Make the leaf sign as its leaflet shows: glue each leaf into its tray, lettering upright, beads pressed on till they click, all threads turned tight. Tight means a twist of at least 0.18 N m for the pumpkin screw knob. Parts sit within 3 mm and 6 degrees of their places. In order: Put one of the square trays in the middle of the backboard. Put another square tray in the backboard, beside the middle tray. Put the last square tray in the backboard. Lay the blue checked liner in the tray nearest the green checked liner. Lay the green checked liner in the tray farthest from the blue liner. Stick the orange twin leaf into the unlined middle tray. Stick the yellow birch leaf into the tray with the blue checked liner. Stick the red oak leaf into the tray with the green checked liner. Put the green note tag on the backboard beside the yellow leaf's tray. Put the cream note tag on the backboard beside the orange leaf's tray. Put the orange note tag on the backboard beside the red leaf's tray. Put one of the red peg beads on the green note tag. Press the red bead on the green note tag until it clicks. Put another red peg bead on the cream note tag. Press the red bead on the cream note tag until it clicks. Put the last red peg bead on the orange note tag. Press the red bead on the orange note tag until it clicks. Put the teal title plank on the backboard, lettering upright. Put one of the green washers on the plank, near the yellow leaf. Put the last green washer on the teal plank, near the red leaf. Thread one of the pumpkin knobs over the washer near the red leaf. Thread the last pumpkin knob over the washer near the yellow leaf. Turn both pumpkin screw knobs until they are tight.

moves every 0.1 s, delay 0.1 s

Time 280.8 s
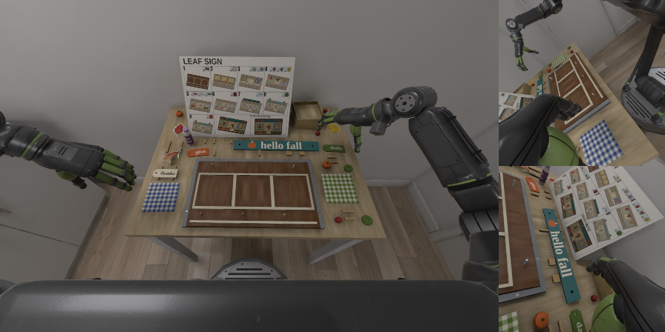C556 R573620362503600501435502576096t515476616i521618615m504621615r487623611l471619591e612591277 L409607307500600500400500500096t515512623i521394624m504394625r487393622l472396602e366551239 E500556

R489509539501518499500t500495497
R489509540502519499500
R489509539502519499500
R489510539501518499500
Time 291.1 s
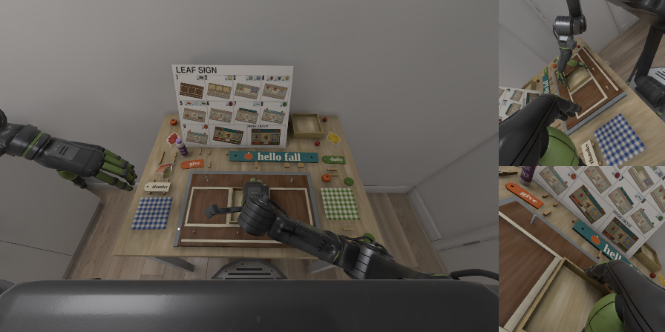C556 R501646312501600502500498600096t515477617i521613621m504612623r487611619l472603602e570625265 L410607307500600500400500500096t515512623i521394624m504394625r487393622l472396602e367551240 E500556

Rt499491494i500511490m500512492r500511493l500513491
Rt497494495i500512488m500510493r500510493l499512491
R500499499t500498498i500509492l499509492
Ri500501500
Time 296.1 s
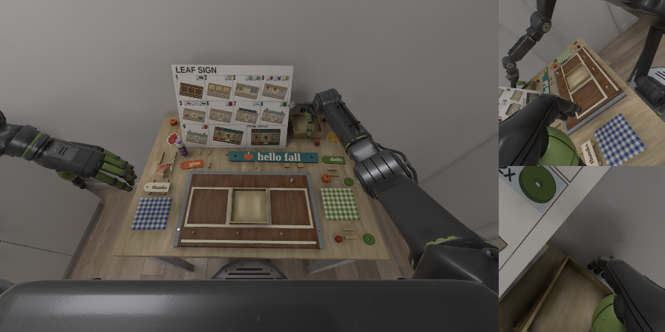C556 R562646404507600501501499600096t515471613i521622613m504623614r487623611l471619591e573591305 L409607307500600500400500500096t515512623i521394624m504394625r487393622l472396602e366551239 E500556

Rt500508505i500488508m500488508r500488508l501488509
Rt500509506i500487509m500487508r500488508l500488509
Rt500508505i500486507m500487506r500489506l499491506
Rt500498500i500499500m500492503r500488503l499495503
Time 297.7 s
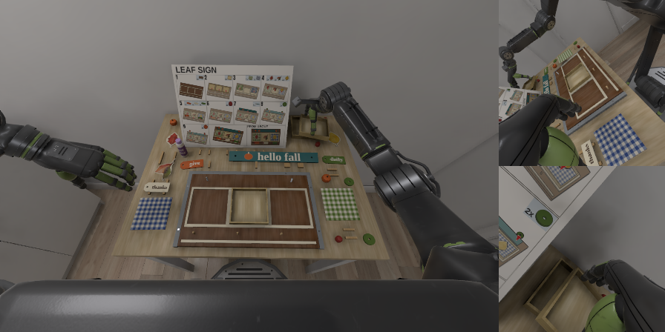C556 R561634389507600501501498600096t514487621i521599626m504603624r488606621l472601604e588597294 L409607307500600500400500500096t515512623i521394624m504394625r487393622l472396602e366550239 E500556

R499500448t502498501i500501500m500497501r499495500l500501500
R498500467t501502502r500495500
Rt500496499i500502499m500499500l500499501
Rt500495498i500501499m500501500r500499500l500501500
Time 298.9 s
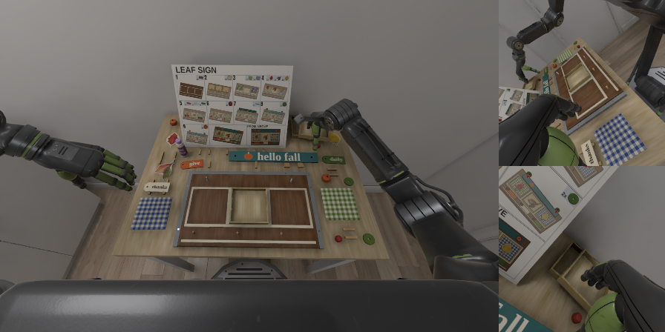C556 R561635376507600501501499600096t515490624i521601625m504601625r488602622l472602604e595601286 L409607307500600500400500500096t515512623i521394624m504394625r487393622l472396602e366551239 E500556

R507500516500504502500t500482490i500519489m500519491r500520490l499517487
R511500527500506503500t501483491i500515491
R515500535500508503500t499491494i500508495m500509495r500508495l499508493
R515500538501509503500t499497497i500504498r500503498
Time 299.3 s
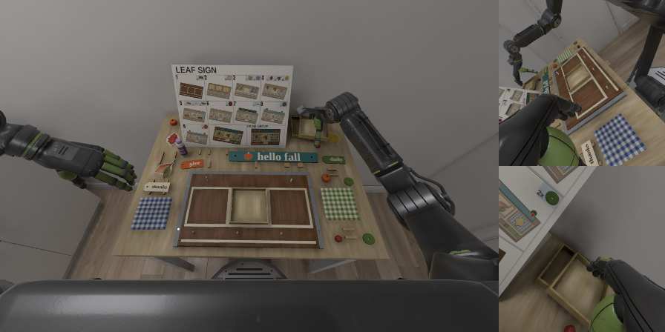C556 R565635387503600500510500599096t516472614i521621615m504620616r487622612l471619591e590598293 L409607307500600500400500500096t515512623i521394624m504394625r487393622l472396602e366551240 E500556

R514501536501509503500m500502498
R510505524501506502500
R506508512501503501500
R504506504
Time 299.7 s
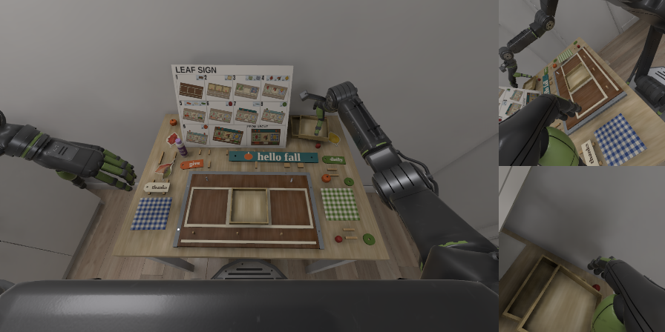C556 R569638398500600500519500598096t514471613i521622614m504622615r487623611l471619590e583594299 L409607307500600500400500500096t515512623i521394624m504394625r487393622l472396602e366551239 E500556

Rt501500500
R501499499
hold
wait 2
R501508499
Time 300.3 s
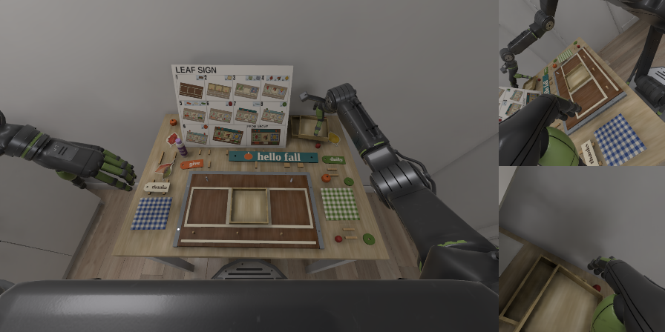C556 R569638399500600501520500598096t515471613i521622614m504622614r487623611l471619590e582594300 L409607307500600500400500500096t515512623i521394624m504394625r487393622l472396602e366551239 E500556

R501516499
R500518498
R500513498
R500507499
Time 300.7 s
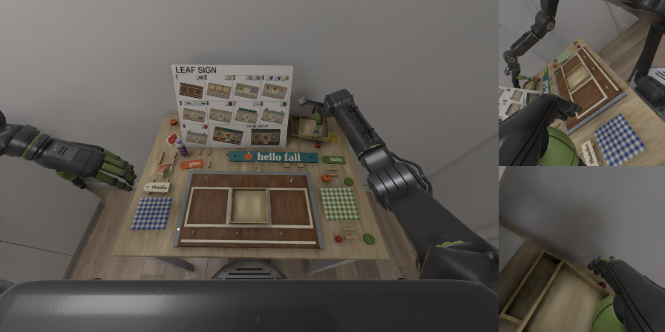C556 R569645399500600500520500598096t515471613i521622614m504622614r487623611l471619590e581596299 L409607307500600500400500500096t515512623i521394624m504394625r487393622l472396602e366551239 E500556

R501501499501500500500
hold
hold
R501500499t500503502i500492505m500495504r500494504l501494505
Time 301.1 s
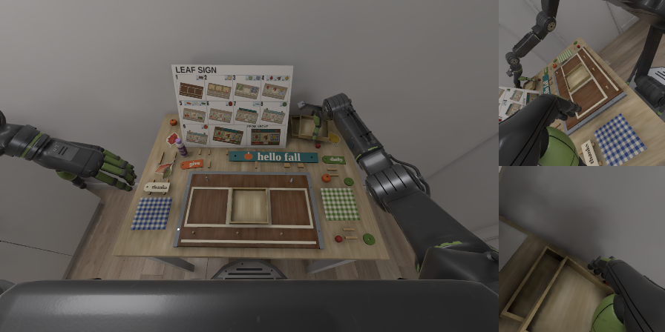C556 R569646399500600501520499598096t515471613i521622614m504622614r487623611l471619590e581596299 L409607307500600500400500500096t515512623i521394624m504394625r487393622l472396602e366551239 E500556

R501502499t500509506i500486509m500489508r500488508l501488510
Rt500510506i500487508m500489508r500488508
Rt500505504i500489506m500488507r500489506l500489508
Rt500496497i500499500m500488504r500494502l500491506
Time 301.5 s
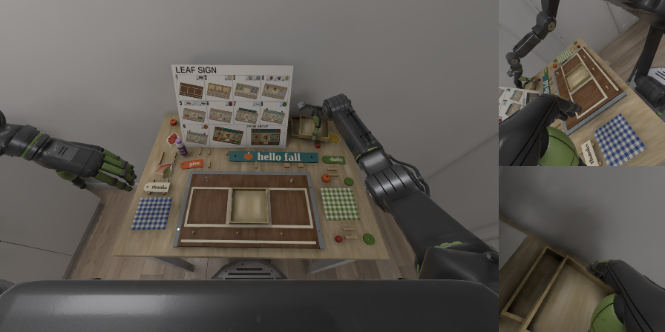C556 R569646399500600501520499598096t515476617i521614620m504612623r487612619l472608600e580596299 L409607307500600500400500500096t515512623i521394624m504394625r487393622l472396602e366551239 E500556

Rt500500498i500493503m500500499r501500500l500497502
R501502498t499508502i500491503r500502500
Rt499511505r500501500
Rt498505503i500494502m500499500
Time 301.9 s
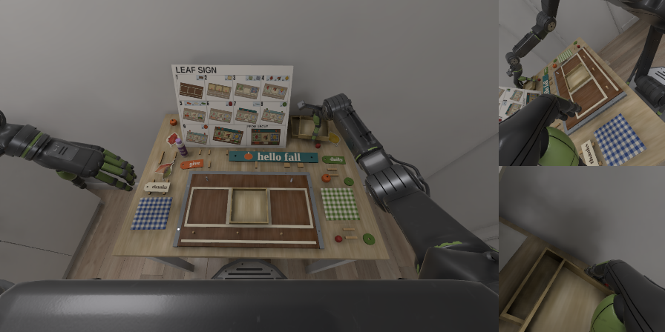C556 R569646399500600502520498598096t516475615i521613621m504610623r488611620l472603603e580596299 L409607307500600500400500500096t515512623i521394624m504394625r487393622l472396602e366551240 E500556

Rm500499500r500498501
Rt499503501r500499500
hold
Rt499504501i500492503m500499500r500498500
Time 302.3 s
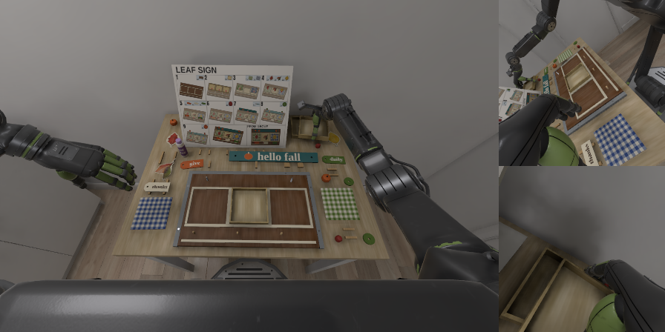C556 R569646399500600502520498598096t516477617i521613621m504610623r488610620l472603603e580596299 L410607307500600500400500500096t515512623i521394624m504394625r487393622l472396602e366551240 E500556

R501499499
R501495499t499505502i500490504m500498501r500499500
R502488499t499506502
R502482497
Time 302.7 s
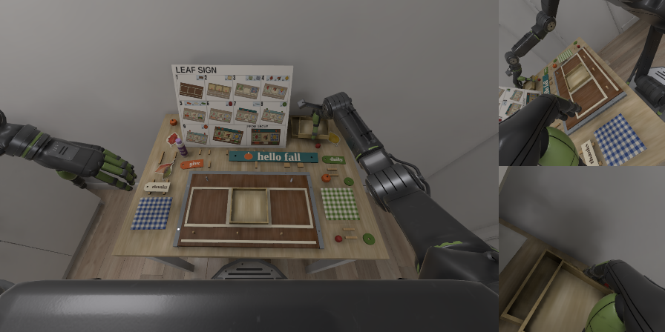C556 R569643399500600501519499598096t516479618i522608623m504610623r488610619l472603603e581595299 L410607307500600500400500500096t515512623i521394624m504394625r487393622l472396602e366551239 E500556

R498477489t498509503i499494502m500491503r500498501l500498501
R492477479500499500500t500509504i500493502m500493503r500501500l500496502
R487485465499498500500t500508503m500495502r500501500e520511481
R483494455499497501500t501496500i500502499m500496500r500497502l500501500e522515474
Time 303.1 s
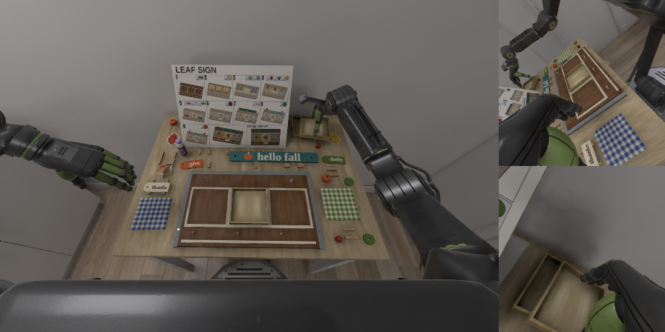C556 R566635390501600501518499598094t515490622i521596627m504602626r488610620l472600605e588598294 L409607307500600500400500500096t515512623i521394624m504394625r487393622l472396602e366551239 E500556

R482499452499497501500t500504502i500496498m500490499r500489502l500497502
R489500469t500506502m500490499r500489501
R497500489499499500500i500495498m500488500r500488500l501490504
R500500499t500507501i500493499m500495500r500488500l500490503
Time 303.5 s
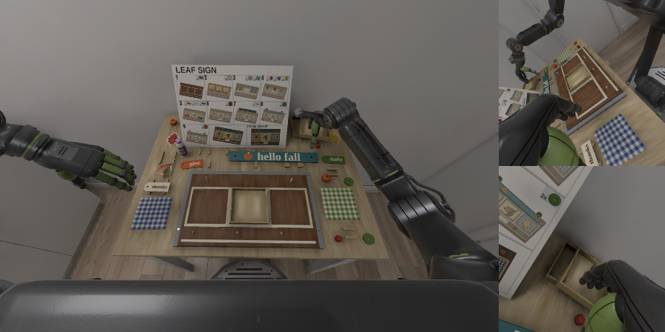C556 R561635377500600501515499599081t515494624i521591625m504590625r488597621l472594607e593603287 L409607307500600500400500500096t515512623i521394624m504394625r487393622l472396602e366551240 E500556

R501499500500500500500t500513500i500495500m500495500r500488500l500495502
Rt500512500i500495500m500496500r500495500l499499500
R501499498t500501500m500499500r500496500
Rt500505501i500495500m500496500
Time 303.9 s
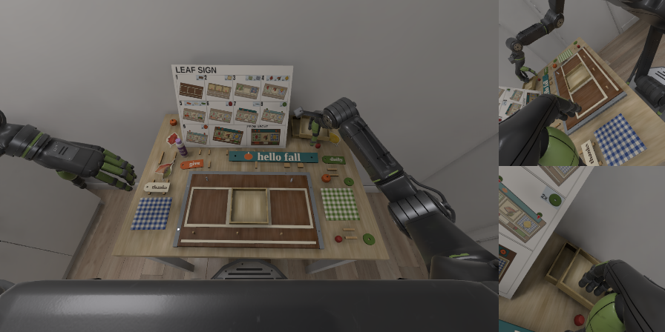C556 R561635377500600501515499599064t515505624i521585625m504585625r488587622l472587610e593603286 L409607307500600500400500500096t515512623i521394624m504394625r487393622l472396602e366551239 E500556

Rt500497500i501500500m500499500
Rt500496500i500504501m500501500r500498500
Rt500490500i501512501m501508501r500484495l501494501
Rt500488500i502514501m501515501r501463478l505468494
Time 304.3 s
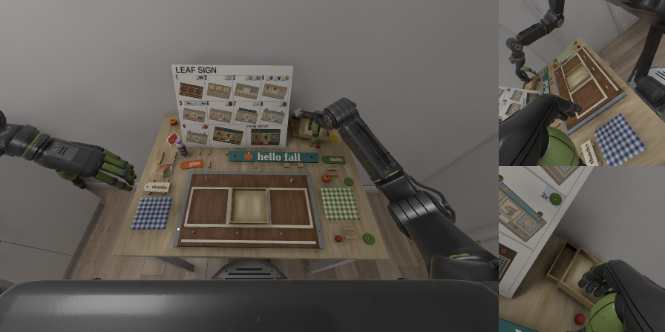C556 R561635377500600501515499599073t515500625i521589626m504587626r488579620l472586610e593603286 L409607307500600500400500500096t515512623i521394624m504394625r487393622l472396602e366551239 E500556

Rt501489499i502516498m502518500r502461459l507453473
Rt500492498m502514499r502476458l505463454
Ri501505498r501493473l502486462
Rl500500482
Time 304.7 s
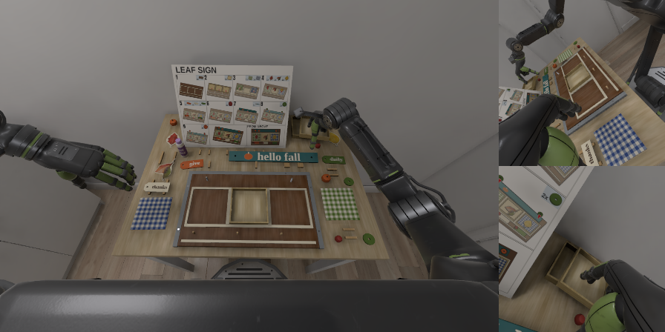C556 R561635377500600501515499599096t515489623i523602626m506606626r490540573l479537567e593603286 L409607307500600500400500500096t515512623i521394624m504394625r487393622l472396602e366551239 E500556

Rl500501495
R502499500t500505501i500497500m500494500r500500495l500501496
R506498505t500511501i500491500m500488500
R510497510500501500500t500515501m500488500
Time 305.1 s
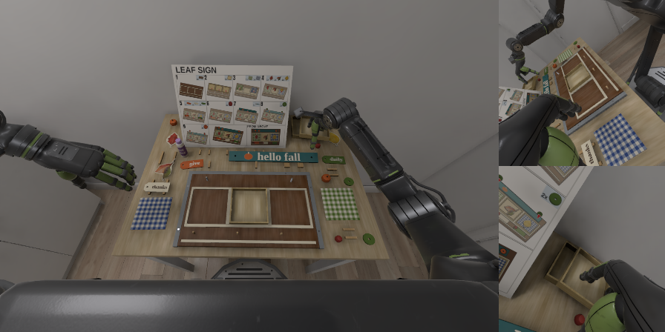C556 R562635378500600501515499599089t515494624i523596627m507600625r490540567l479539560e593602287 L409607307500600500400500500096t515512623i521394624m504394625r487393622l472396602e366551240 E500556

R514497514500502501500t500513500i500495498m500488500
R516499516500502501500t500512500i500493499m500488500
R512503512t500513500i500490500m500488500
R506507506t500512500i500488500m500488500
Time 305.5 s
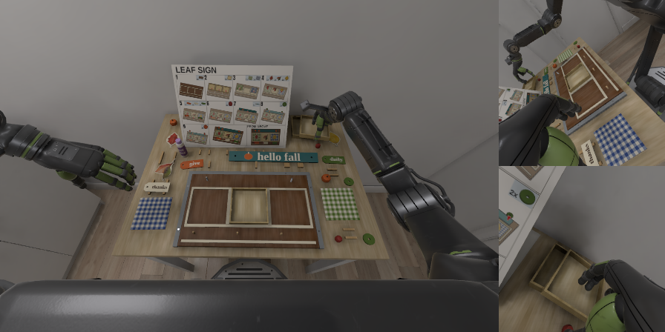C556 R567635385499600500518500598059t515511624i523586626m507584625r490540566l479539560e591600290 L409607307500600500400500500096t515512623i521394624m504394625r487393622l472396602e366551239 E500556

R503506501t500511500i500489500m500488500
Rt500507500i500490500m500495500
R501499499t500502500i500495500m500495500
Rt500499500i500499500m500499500
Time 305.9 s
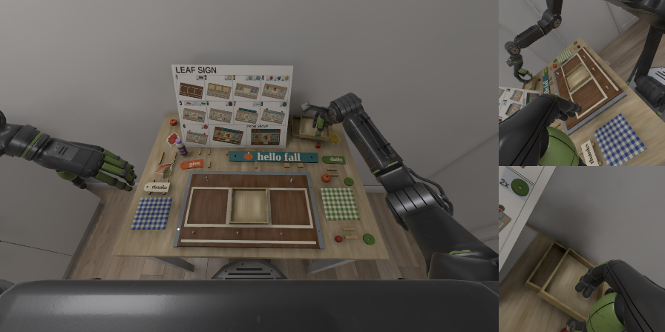C556 R568637385500600501518499598037t515521624i523573626m506573625r490540566l479539560e591600290 L409607307500600500400500500096t515512623i521394624m504394625r487393622l472396602e366551239 E500556

R501500499t500503499i500498499m500496499r500500499l500500499
R500508499500501500500t500502500i500498500m500499500
R500515499t501506499i500496499m500497499r500500499
R500516499t500499500i500501500m500501500r500500501l501500500
R501512500t500499500i500501500r500500501
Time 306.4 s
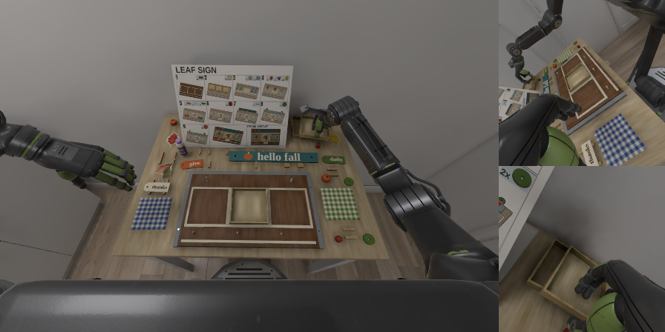C556 R567641385500600500519500598031t515524624i523570625m506570625r490540565l478539559e590602289 L409607307500600500400500500096t515512623i521394624m504394625r487393622l472396602e366551239 E500556

R501507499
hold
hold
hold
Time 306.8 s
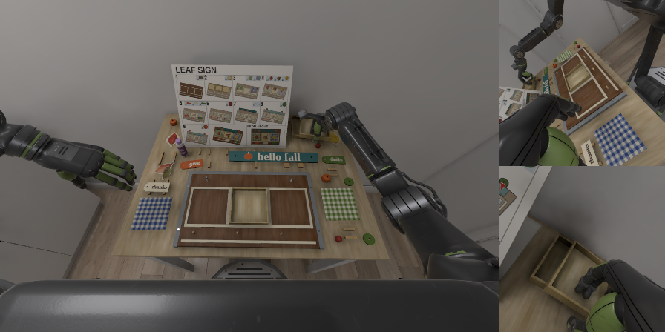C556 R567644385500600501519499598034t515523624i523572625m506572625r490540566l479539559e589602289 L409607307500600500400500500096t515512623i521394624m504394625r487393622l472396602e366551239 E500556

Rt500504500i500496500m500496500
hold
Rt500504500i500496500m500496500
Rt500503500i500496500m500496500
Rt500503500i500496500m500496500
